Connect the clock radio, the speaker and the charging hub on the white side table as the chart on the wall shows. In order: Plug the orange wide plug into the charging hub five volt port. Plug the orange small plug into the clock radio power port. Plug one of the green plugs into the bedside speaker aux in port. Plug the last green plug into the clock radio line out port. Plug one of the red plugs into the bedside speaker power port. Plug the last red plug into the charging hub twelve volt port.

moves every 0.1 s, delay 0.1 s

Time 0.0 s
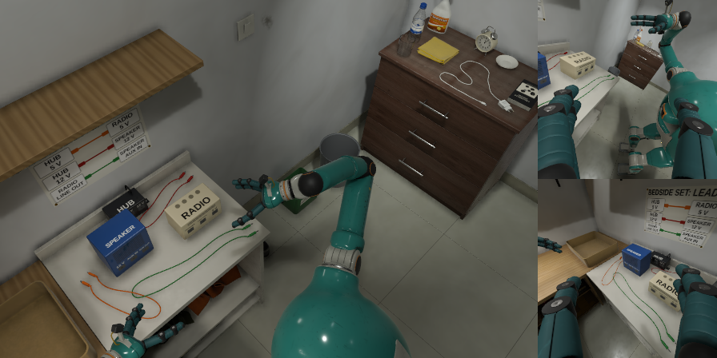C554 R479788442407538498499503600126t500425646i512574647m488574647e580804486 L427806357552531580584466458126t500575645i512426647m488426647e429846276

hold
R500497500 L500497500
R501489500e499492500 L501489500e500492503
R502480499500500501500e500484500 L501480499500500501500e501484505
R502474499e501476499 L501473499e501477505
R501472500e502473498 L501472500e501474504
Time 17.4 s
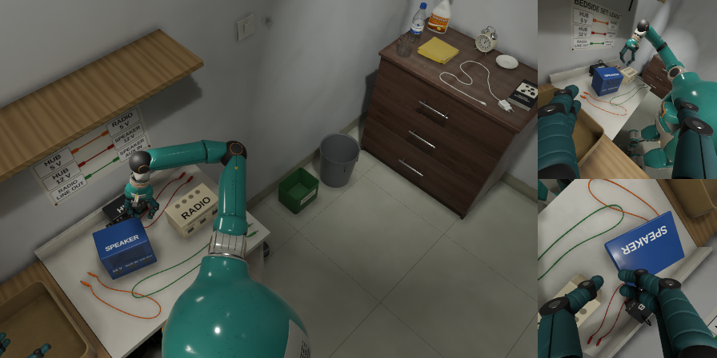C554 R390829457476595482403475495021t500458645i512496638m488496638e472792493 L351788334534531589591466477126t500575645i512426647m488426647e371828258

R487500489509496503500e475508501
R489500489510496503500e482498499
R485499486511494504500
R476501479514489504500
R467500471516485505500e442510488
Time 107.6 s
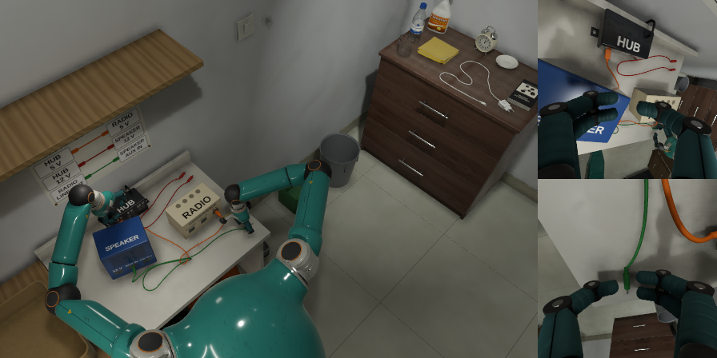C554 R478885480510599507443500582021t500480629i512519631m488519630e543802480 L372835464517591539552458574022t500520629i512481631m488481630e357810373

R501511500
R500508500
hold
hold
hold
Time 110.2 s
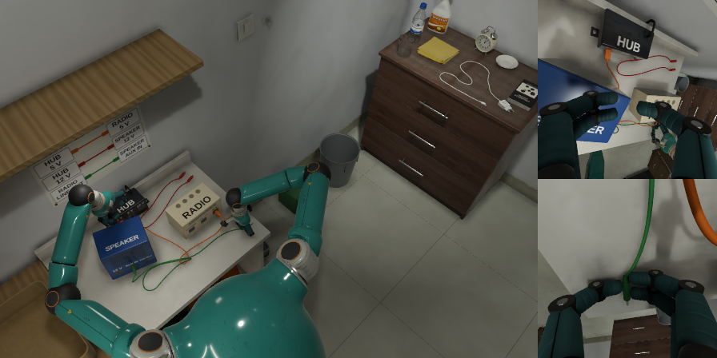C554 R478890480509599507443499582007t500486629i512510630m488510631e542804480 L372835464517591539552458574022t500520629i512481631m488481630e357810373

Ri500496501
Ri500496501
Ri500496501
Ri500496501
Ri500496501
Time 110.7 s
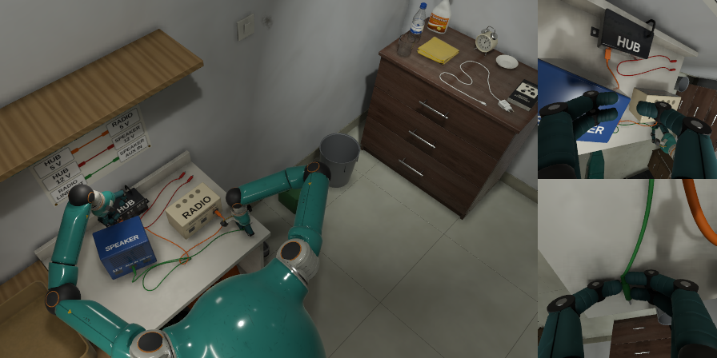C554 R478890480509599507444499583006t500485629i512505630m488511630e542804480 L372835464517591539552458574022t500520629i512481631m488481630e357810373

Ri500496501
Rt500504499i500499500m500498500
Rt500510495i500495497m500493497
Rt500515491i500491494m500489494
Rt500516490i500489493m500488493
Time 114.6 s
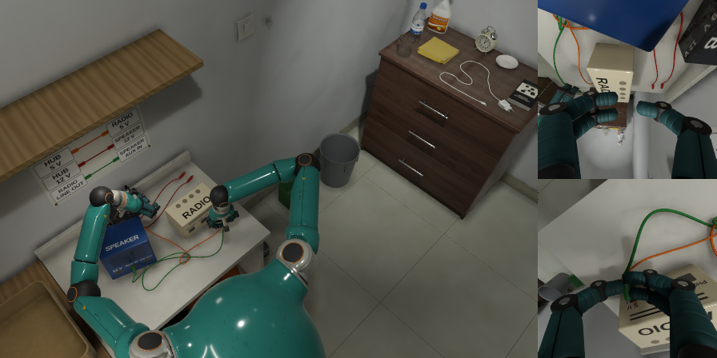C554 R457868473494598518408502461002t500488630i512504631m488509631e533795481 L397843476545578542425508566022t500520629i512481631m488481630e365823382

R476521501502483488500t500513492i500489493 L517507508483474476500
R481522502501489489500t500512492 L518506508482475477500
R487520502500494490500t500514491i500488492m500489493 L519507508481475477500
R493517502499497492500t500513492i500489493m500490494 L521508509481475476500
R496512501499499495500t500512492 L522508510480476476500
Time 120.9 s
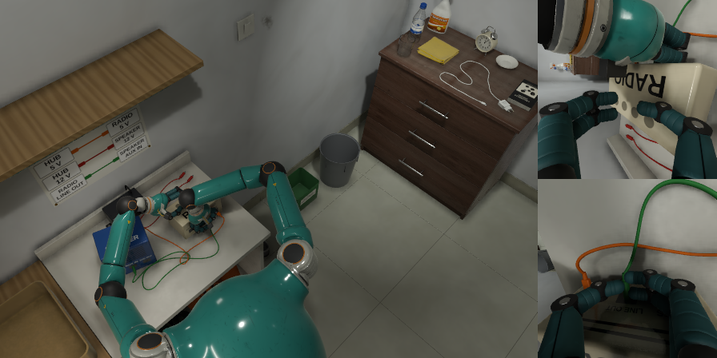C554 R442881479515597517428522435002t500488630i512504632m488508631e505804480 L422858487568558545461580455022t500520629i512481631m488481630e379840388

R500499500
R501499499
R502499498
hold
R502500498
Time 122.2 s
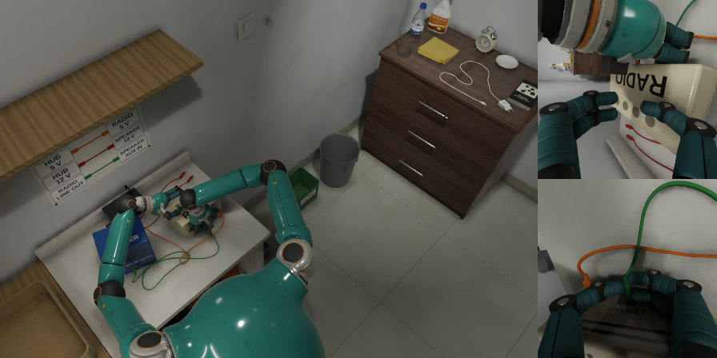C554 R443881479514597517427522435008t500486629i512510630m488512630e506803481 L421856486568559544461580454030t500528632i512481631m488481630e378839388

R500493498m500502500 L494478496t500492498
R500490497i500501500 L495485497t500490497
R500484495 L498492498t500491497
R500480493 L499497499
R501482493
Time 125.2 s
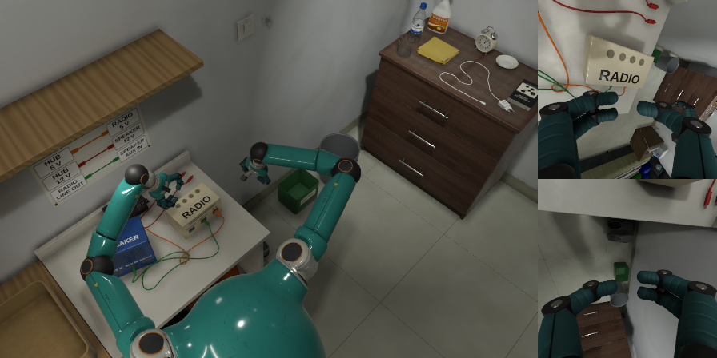C554 R489852518490594531425472560024t500479629i512520631m488520631e563788470 L420831480533588533549454574023t500520629i512481631m488481630e376809396

R505499505498504500500e499497500 L501495498506521511500
R501499502e499498500 L501497499503513506500
L500499499501506503500
hold
L500500500
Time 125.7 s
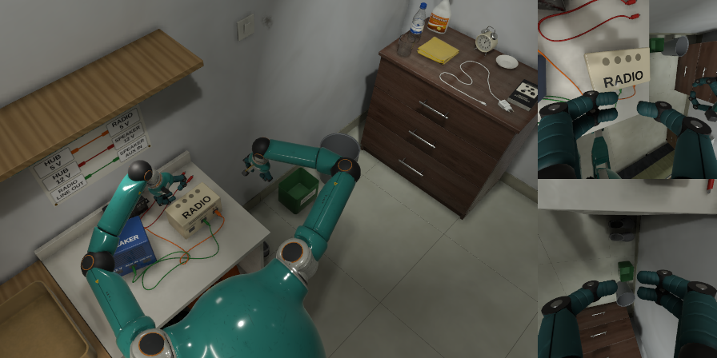C554 R491851520491595529428473565024t500479629i512520631m488520631e563787470 L420829479529591531574458553023t500520629i512481631m488481630e378805397

hold
B500500501
B504499510
B509498525
B515498542
B520497555
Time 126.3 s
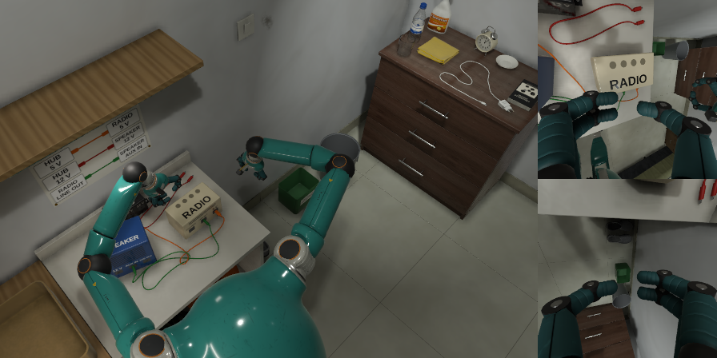C554 R485851521490595529426473562024t500479629i512520631m488520631e558787474 L416829478528591532572459556023t500520629i512481631m488481630e376805395

B524496563
B524496566
B523497562
B519497552
B514498538
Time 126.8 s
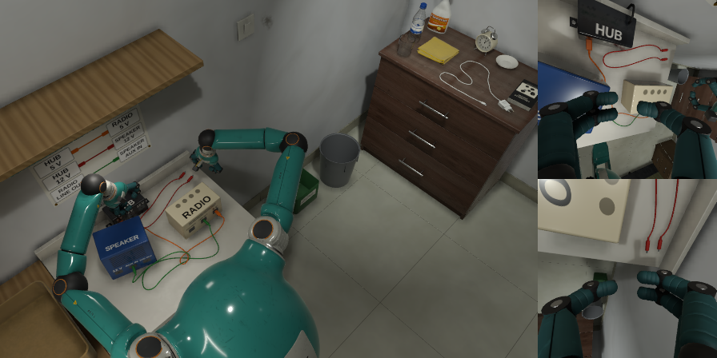C554 R436852527484595526413474542024t500479629i512520631m488520631e523787497 L379829468519591538556458572023t500520629i512481631m488481630e362805380

B507499521
hold
hold
hold
hold
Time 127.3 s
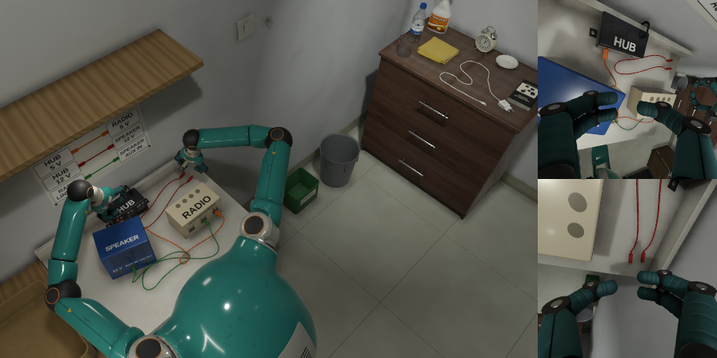C554 R426851527482595525411473537024t500479629i512520631m488520631e510787503 L373829464517591539552458574023t500520629i512481631m488481630e359805374

hold
hold
hold
R499504502
R497509504499501499500
R495516506497502497500
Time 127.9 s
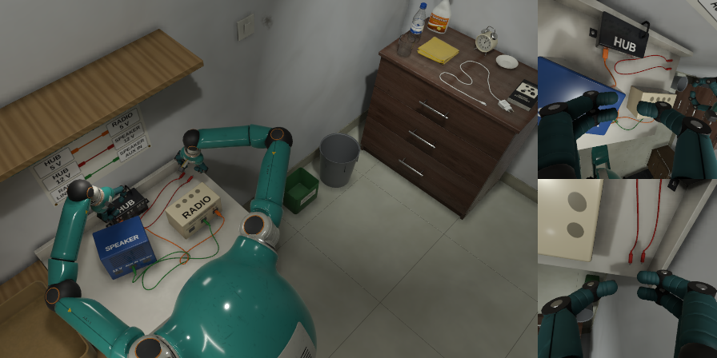C554 R426852527482595525411473537024t500479629i512520631m488520631e510787503 L372829464517591539552458575023t500520629i512481631m488481630e359805374

R493522509496502495500
R491530512495502494500
R489535515494503493500
R488538516493504493500
R488538516494504493500
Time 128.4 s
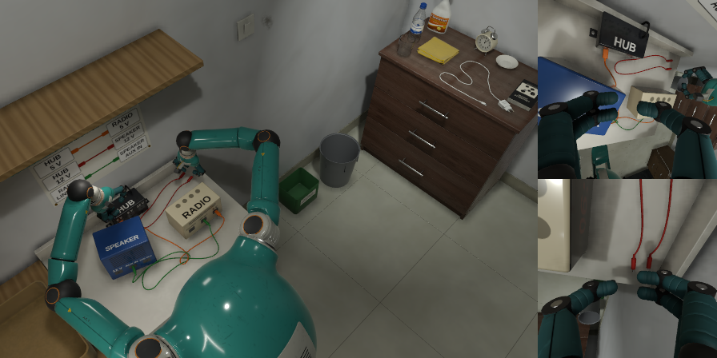C554 R422866532492598517411485543024t500479629i512520631m488520631e498794505 L372829464517591538552459575023t500520629i512481631m488481630e359805374

R490533514495503494500
R492525511496502495500
R494517507498502497500
R497512504499501498500e487505498
R499506503
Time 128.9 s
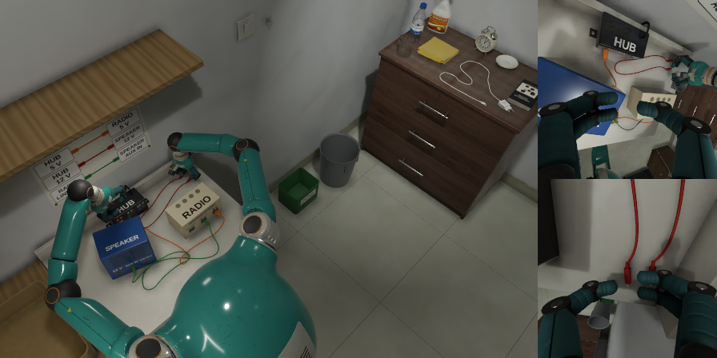C554 R417882538503600508413499549024t500479629i512520631m488520631e482804505 L372829465517591538552459575023t500520629i512481631m488481630e359805374

hold
hold
hold
hold
R500503500503500504500
R501507500505500508500
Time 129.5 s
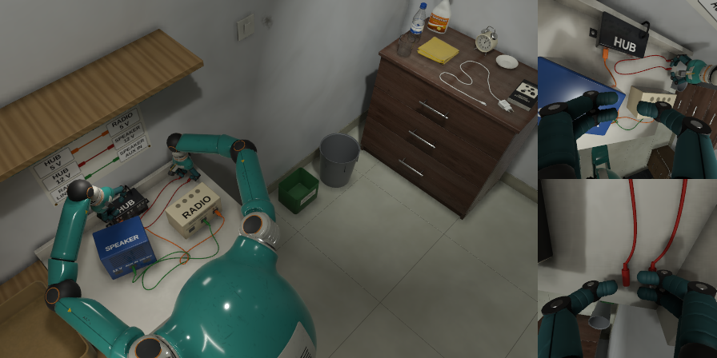C554 R417883539504600508413500549024t500479629i512520631m488520631e480805505 L372829465517591538552458575023t500520629i512481631m488481630e359805374

R503510499506500510500
R502512499505500510500
R501512499503500506500
R500510500
R499507500
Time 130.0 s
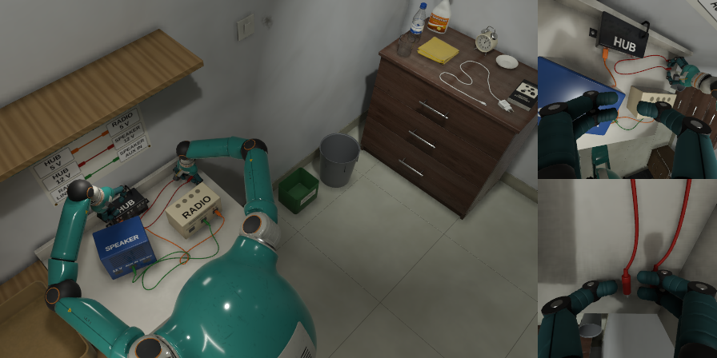C554 R417888539490598516414483548024t500479630i512520631m488520631e490805506 L372829465517591539552458575023t500520629i512481631m488481630e359805374

R500505500
hold
hold
Rt500499502
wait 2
Rt500504502i500495500m500495500
Rt500504501
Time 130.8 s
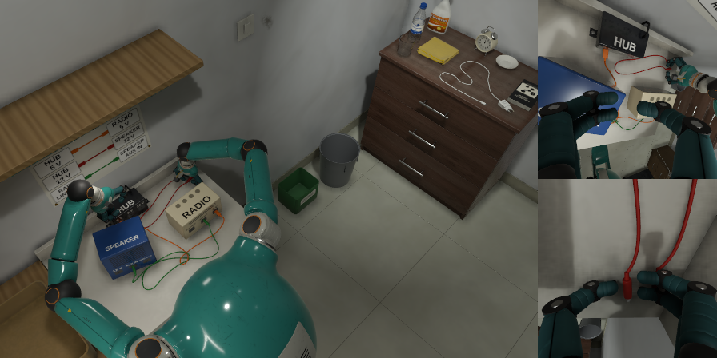C554 R417890539490598516414483548023t500480628i512520631m488520631e489806506 L372829464517591539552458575023t500520629i512481631m488481630e359805374

Ri500495500m500495500
Rt500502501i500495500m500495500
R500503501t500502501i500495500m500495500
Rt500502501i500495500m500495500
Rt500503501i500495500m500495500
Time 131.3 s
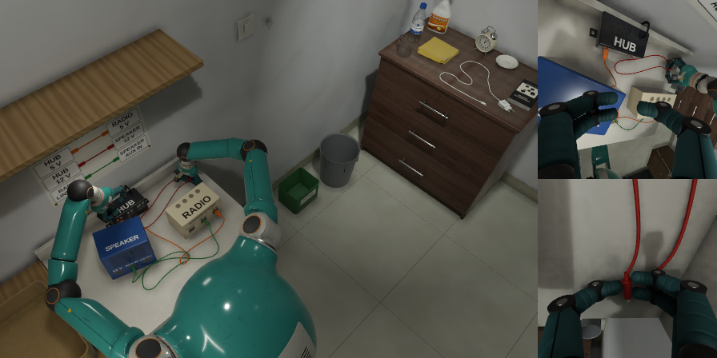C554 R417890539489598516414483548010t500485629i512512631m488512631e489806506 L372829464517591539552458575023t500520629i512481631m488481630e359805374

Rt500503501i500495500m500499500
R500503500t500498501i500499500
Rt500503498i500496497m500495497
Rt500509494i500492494m500490494
Rt500513492i500489493m500487493
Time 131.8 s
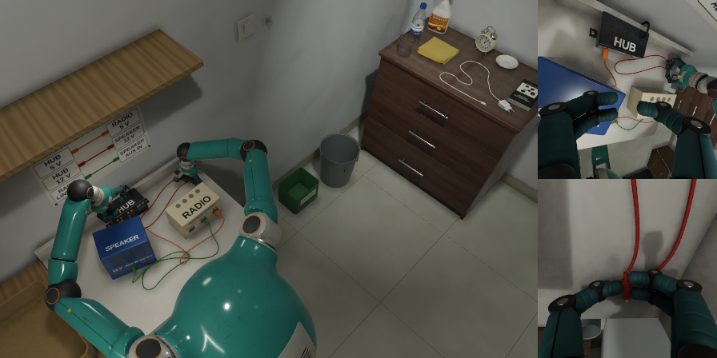C554 R417890539489598516414483548006t500486628i512509631m488510631e489806506 L372829464517591539552458575023t500520629i512481631m488481630e359805374

R501500500t500513492i500488493
R500496500
R500490500t500514492m500488493
R500485500m500487493
R500482500i500488493
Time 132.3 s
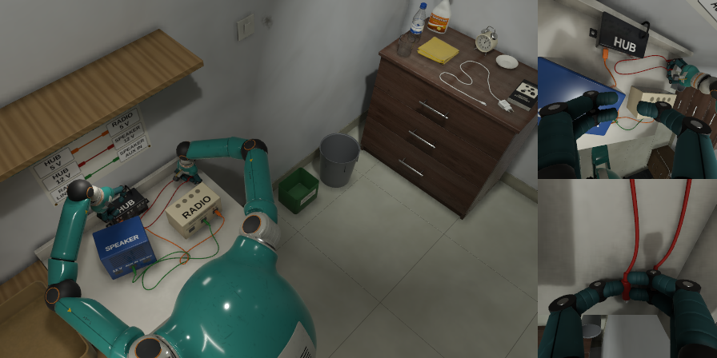C554 R417887539490598516414483548004t500487628i512508630m488509630e490805506 L372829465517591538552458575023t500520629i512481631m488481630e359805374

R500481500
R500486500
R500493500
hold
hold
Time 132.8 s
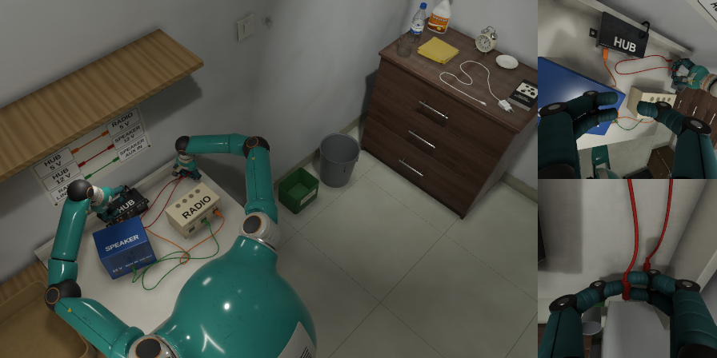C554 R417881539490598516414483548004t500487629i512508631m488509630e491802506 L372829464517591539552458575023t500520629i512481631m488481630e359805374

hold
Le498494497
Le496485494
L500500500e496478493
Le497475493
Le498474493
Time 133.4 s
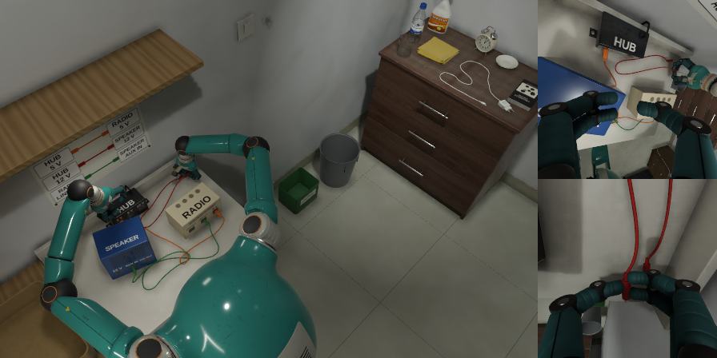C554 R417880539490598516414483548004t500487629i512508631m488509630e491802506 L372829464517591538552459575023t500520629i512481631m488481630e358799372

L500501500e499476493
Le501475495
Le503474497
L500500499e504473496
Le505475497
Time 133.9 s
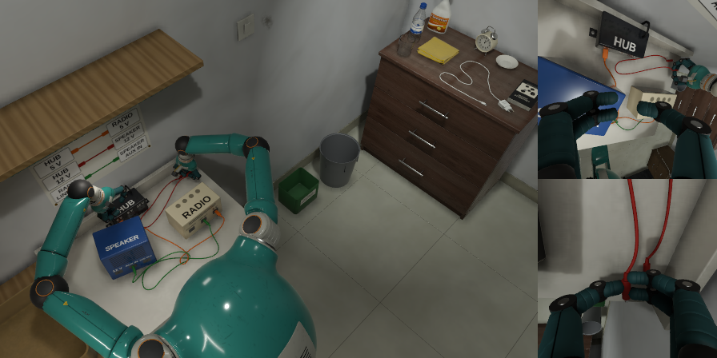C554 R417880539490598516414483548004t500487629i512508631m488509630e491802506 L372829465517591539552458575023t500520629i512481631m488481630e358786369

Le507479499
Le504487501
Le504492501
Le502493501
hold
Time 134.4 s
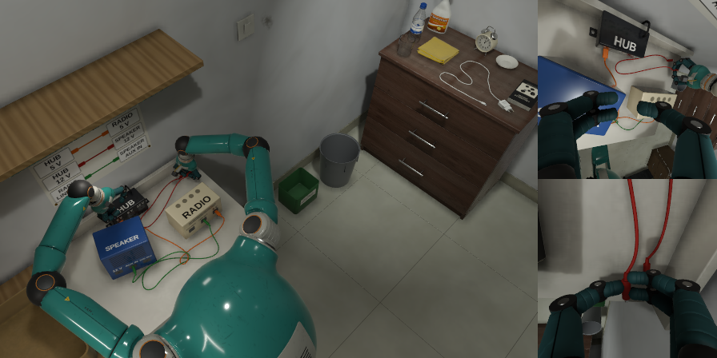C554 R417881539490598516414483548004t500487629i512508631m488509630e491802506 L372829464517591539552458575023t500520629i512481631m488481630e359779368

hold
hold
hold
hold
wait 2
R499498497501499501500 L498502498500503499500
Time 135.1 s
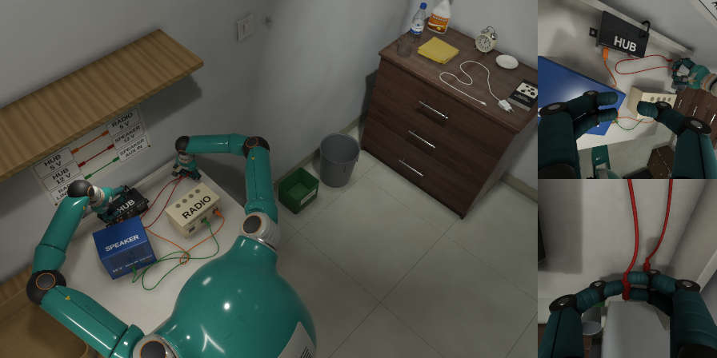C554 R417881539490598516414483548004t500487629i512508631m488509630e491802506 L372829464517591539552458575023t500520629i512481631m488481630e360777368

R497494493502497502500 L496505496500507499500
R494489488503495503500 L493507493501512498500
R492485484504494503500 L491509491503517496500
R490481478506492504500 L487513488505521495500
R488478473508489505500e509486499 L486515487506524494500
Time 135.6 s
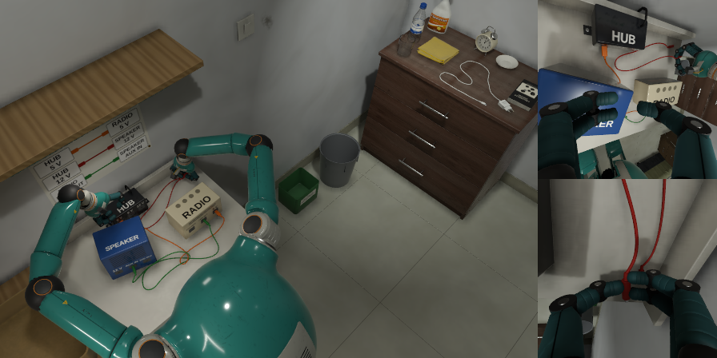C554 R414875533484596521411476540004t500487629i512508631m488509630e494799506 L369833461529588537564454561023t500520629i512481631m488481630e357783366

R487475470508488506500 L487514488506523494500
R487476469508489505500 L490512490506519495500
R489478467507489503500 L493508493506513497500
R493481465506488501500 L495506495504508498500
R496485463504488500500 L497503497502504499500
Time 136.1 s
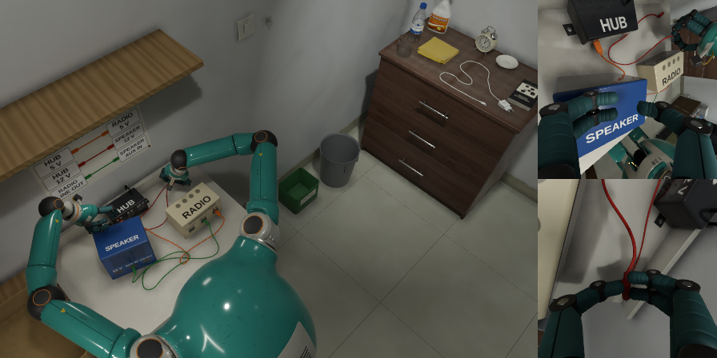C554 R407863517470591529408465516004t500487629i512508631m488509630e498793505 L364839455548581533576443531023t500520629i512481631m488481630e354795364

R499489462501489498500
R501492460500489497500
R502493458499488496500
R503494458499488495500e490493500
R504495458498488495500
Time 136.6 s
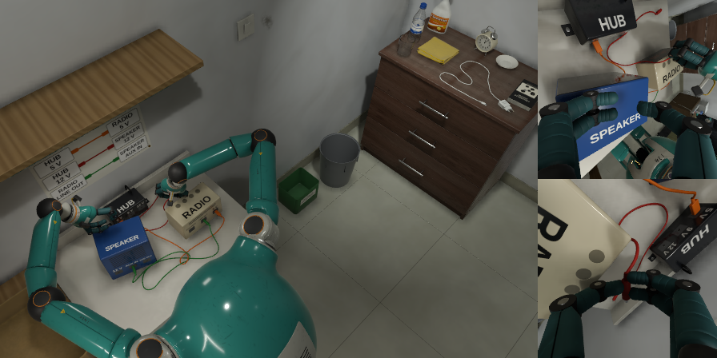C554 R408857495468592525405468495004t500487629i512508631m488509630e497791505 L364839455549581533576442529023t500520629i512481631m488481630e354796364

R505496459498489494500
R508497460497489492500
R510498460496489490500
R512500460496489489500
R513502461495489488500
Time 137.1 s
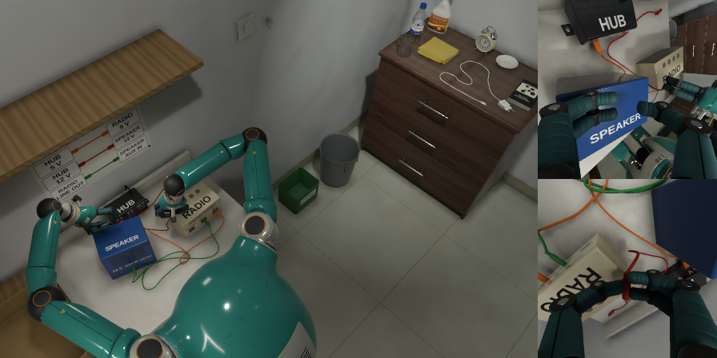C554 R411855475476596516405480478004t500487629i512508631m488509630e489789505 L364839455549581533576442529023t500520629i512481631m488481630e354796364

R514503461494489486500
R513503462494489487500e475498496
R511503462494490489500
R506504461495492492500
R501504461496494495500
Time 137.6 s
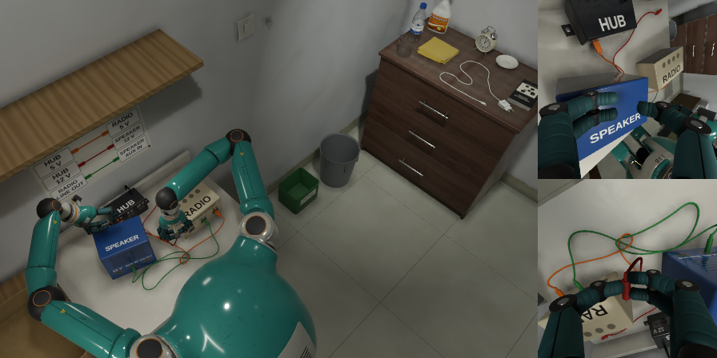C554 R419857451497600502409499458004t500487629i512508631m488509630e476789502 L364839455549581533576442529023t500520629i512481631m488481630e354796364

R494504461497497498500
R489504461498498501500
R486505461499499504500e463501482
R484505461500500505500e462501479
R482505463500500506500
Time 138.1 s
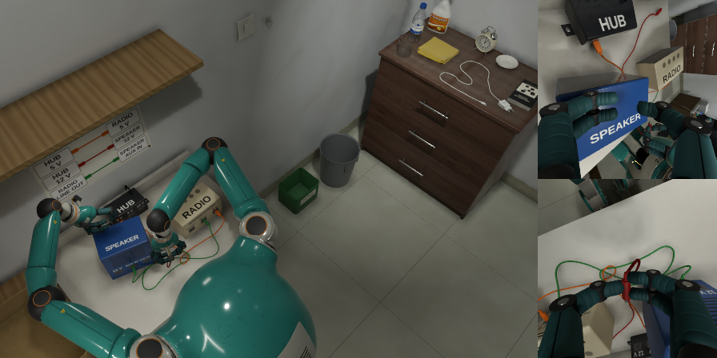C554 R415860430497600499411497454004t500487629i512508631m488509630e457791495 L364839455549581533576442529023t500520629i512481631m488481630e354796364

R480506464499500507500
R477507466498500508500
R475508468498500509500
R473509470497500510500
R471509472497500511500
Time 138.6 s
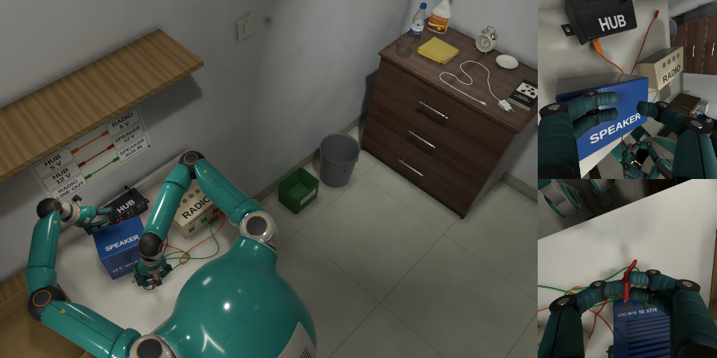C554 R403863411483599497413484454004t500487629i512508631m488509630e439795484 L364839455549581533576442529023t500520629i512481631m488481630e354796364

R470510473497500511500e482510482
R470510474497500511500e484510483
R471511480498500508500e486511484
R472512489
R474514500502500497500
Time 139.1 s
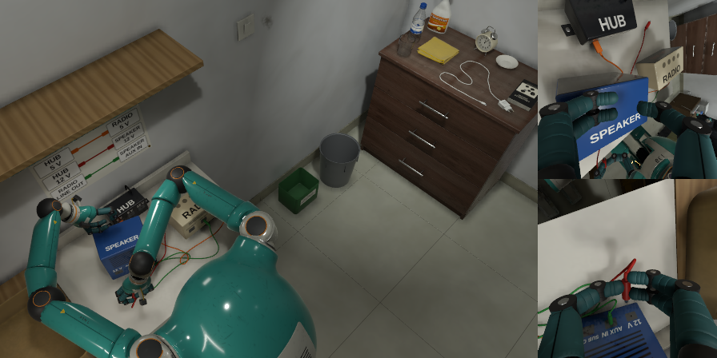C554 R386869398467594493417468455004t500487629i512508631m488509630e430801473 L364839455549581533576442529023t500520629i512481631m488481630e354796364

R476515511504500492500
R479517523506500486500
R482518531508501481500
R485516530508501482500
R489513525507500485500
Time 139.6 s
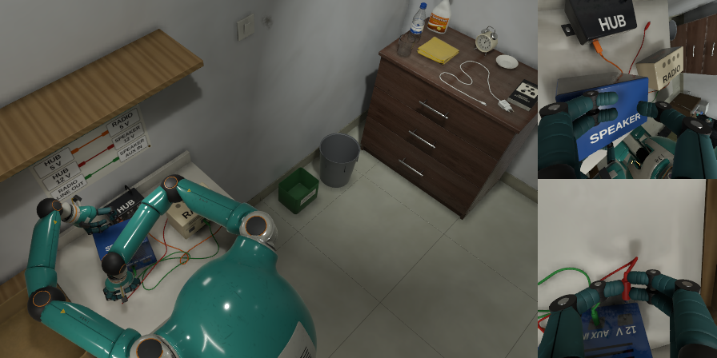C554 R375878408490599503412493454004t500487629i512508631m488509630e425805466 L364839455549581533576442529023t500520629i512481631m488481630e354796364

R493509519505500489500
R495506512503501493500
R497503506
R499501502501500500500
hold
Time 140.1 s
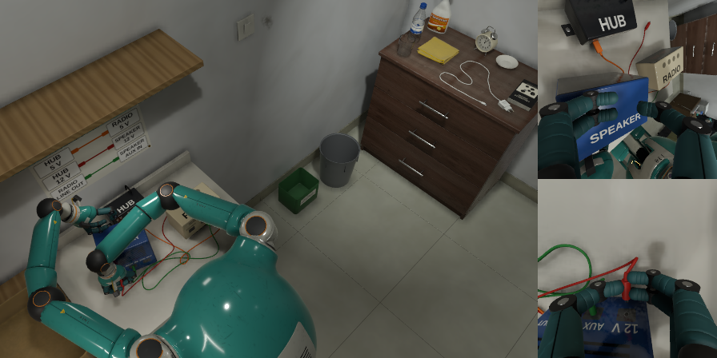C554 R372882415505599510411509454004t500487629i512508631m488509630e422807461 L364839455549581533576442529023t500520629i512481631m488481630e354796364

hold
hold
R499500501 L500502500
R499499503500499500500 L499504500
R498499506500498499500 L499508500
R498498507500498499500 L499510501
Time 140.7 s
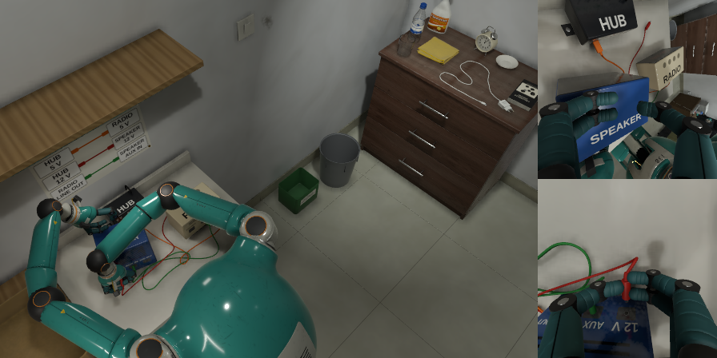C554 R372882416504599510412509454004t500487629i512508631m488509630e422807461 L364840455549581533576442529023t500520629i512481631m488481630e354797364

R498499506499498500500 L500512501
R498499505 L500511501
R499500503500499500500 L500509500
L499505500
L500503500
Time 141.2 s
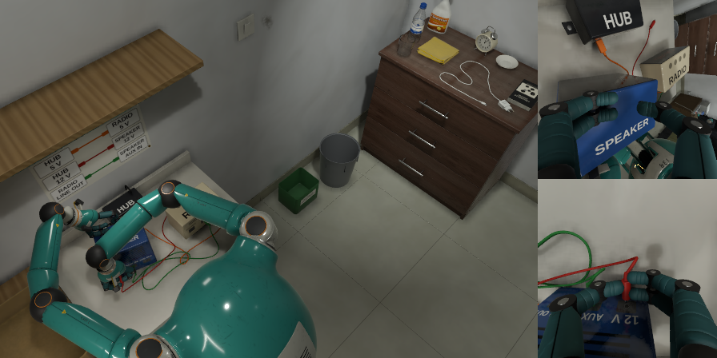C554 R371881419505599510413509451004t500487629i512508631m488509630e423807462 L363845455549581533576442529022t500520629i512481631m488481630e354800364

hold
Lm500498502
hold
hold
Lm500497502
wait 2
L500505500
L500507500m500497501
R499500502 L501509500m500496501
R498500504500501500500 L501510501
